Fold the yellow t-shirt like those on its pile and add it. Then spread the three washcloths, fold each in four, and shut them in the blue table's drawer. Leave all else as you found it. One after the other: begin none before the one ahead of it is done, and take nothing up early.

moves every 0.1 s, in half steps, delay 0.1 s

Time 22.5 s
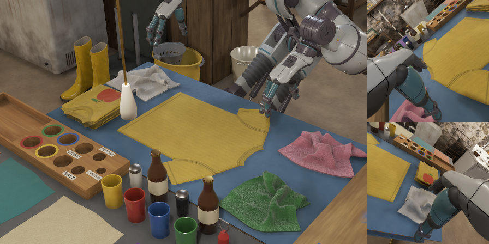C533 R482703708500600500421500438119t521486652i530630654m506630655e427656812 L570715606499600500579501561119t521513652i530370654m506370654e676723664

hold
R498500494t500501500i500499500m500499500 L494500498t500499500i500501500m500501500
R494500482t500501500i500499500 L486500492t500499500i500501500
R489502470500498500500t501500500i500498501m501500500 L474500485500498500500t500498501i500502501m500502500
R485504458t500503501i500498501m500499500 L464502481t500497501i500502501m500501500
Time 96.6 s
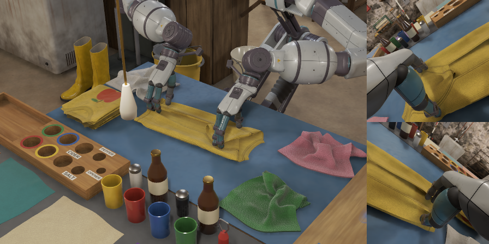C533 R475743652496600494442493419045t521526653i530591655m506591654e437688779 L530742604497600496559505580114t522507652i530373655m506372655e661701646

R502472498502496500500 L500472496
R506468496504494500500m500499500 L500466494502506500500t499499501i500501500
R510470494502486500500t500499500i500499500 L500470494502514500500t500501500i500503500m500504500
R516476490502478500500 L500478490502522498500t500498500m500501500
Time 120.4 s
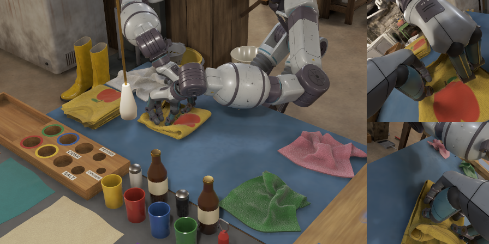C533 R492742647497600502581504442015t522540653i530576655m506575654e444684767 L475741623490599507581512442014t521459653i530424654m506425654e599721640

R494504502t500495500i500504500 L494504504t500505500i500498501m500495501
R494504504t500493500i500505500m499508501 L494504504t501507500i500496500m500492500
R494504504i500505500m499507501 L494504504t501506500
R494504504502500502500t500492500i500507500m499510501 L494504504500500500500t501507500i500495500m500493500
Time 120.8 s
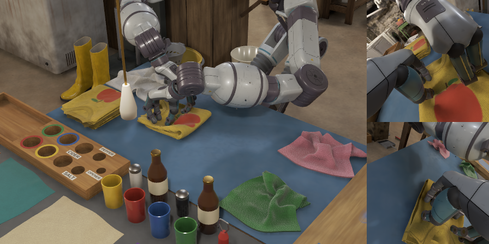C533 R491742648497600502581504442028t522533653i530582654m505582654e443684768 L474741624491599507581511442027t521466653i530420654m506417654e597721640

R494504502t500493500m500509501 L494504502t501507500i500497500m500496500
R494504502t500491500i500508500m500511501 L494502504t501509500i500495500m500494500
R494504502m500510501 L494504504500500498500i500497500m500496500
R496504504t500494500i501509500m500512501 L496504504t501510500i500494500m500495500
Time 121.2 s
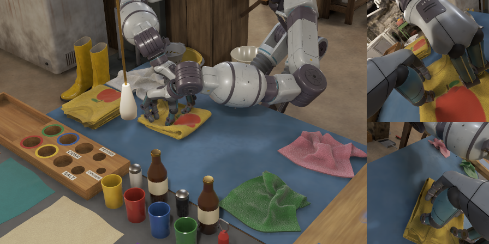C533 R490742649496600503581505442044t522525653i530590654m505590654e443684768 L473741625492599506581510442039t521472652i530415654m506410654e596721640

R496504504t500495500i501508500m500511501 L496502502m500499500
R496504502t500493500i500509500m501512500 L496502502500500500500t501511500i500494500m500497500
R496506502t500496500i500507500 L496504504t500508501m500498500
R496506502t500494500i500508500m501511500 L496504504t500510501i500494500m500496500
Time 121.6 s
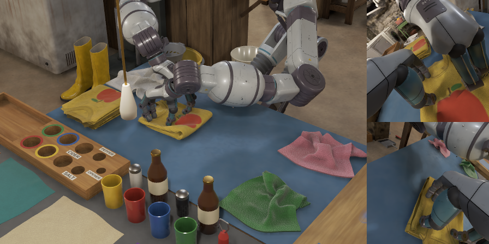C533 R489742650496600503581505442059t521519653i530599654m506599654e442684769 L472741626492600506581510442050t522480652i530410654m506408654e595721640

R496504502t500498501i500506500 L494502502t500506501i500497500m500498500
R496504502500500500500t500497501i500506500m500509501 L494504502500500498500t500508500i500495500m500495500
R496506502t500497500i500504500 L496504502t500505500i500498500m500497500
R494506504500500498500t500495500i500504500m499507501 L496504502498500500500t500507500i500495500m500495500
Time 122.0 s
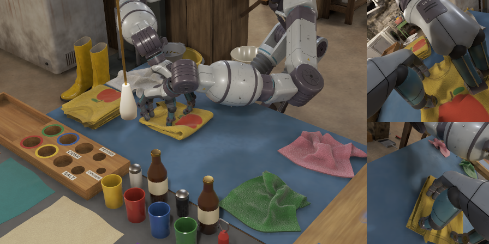C533 R488742650496600502581505442070t521516654i530607654m507606654e442684770 L471741627493600506581509442062t522487653i530404654m506403654e594721640

R494506504 L496504502t500504500i500497500m500498500
R496506504t500495500i499504500m499507501 L496504502500500500500t500506500i500495500m500495500
R496506502 L496504502t500504500i500498500m500498500
R494506502t500494500i499504500m500507501 L494504502500500498500t500506500i500495500m500495500
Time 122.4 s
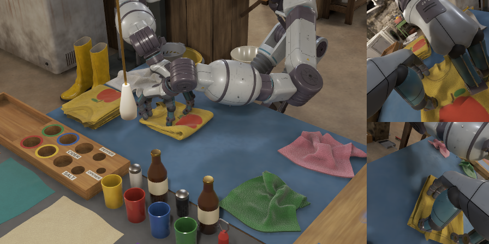C533 R487742651497600502581503442079t521511653i529611654m506611654e441685771 L470741627493600505581508442071t522490653i530400654m506399654e593721640

R494506502t500496500i500502500m500505501 L494504502t500503500i500498500m500498500
R494506502t500495500i500503500m500506500 L494504504t500505500i500495500m500495500
R496506502 L496502504t500503500i500498500m500498500
R496506502t500496500i500504500m499506500 L494502502500500500500t500505500i500495500m500495500
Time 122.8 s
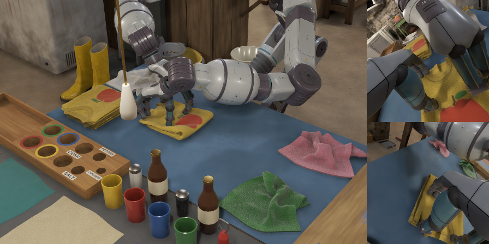C533 R486742652497600502581503442089t521506654i529614654m506615654e441685772 L469741628495600504581507442079t521495653i530395654m506395654e592721640

R496506502500500500500 L494502502t500502500i500498500m500498500
R494504504t500495500i501504500m499507500 L494502504t500504499i500495500m500495500
R494504504t500497500i501502500m500504500 L496502504500500500500t500502500i500498500m500498500
R494506502t500495500i501505500m500506500 L496502502t500504500i500495500m500495500
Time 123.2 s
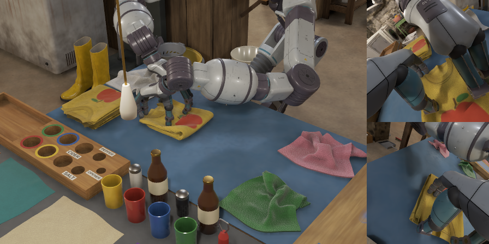C533 R485742653498600501581502442098t521501654i530619654m505620654e440686774 L468741629495600504581506442088t521499652i530391654m506391654e591721640

R494506502t500497500i500503500m500504501 L494502502t500502500i500498500m500498500
R494504504t500495500i500505500m500507501 L494502502500500500500t500502500i500495500m500495500
R494506504t500498500i500502500m500504501 L494502502i500498500m500498500
R494506502t500495500i500505500m500507500 L494502504t500502500i500496500m500495500
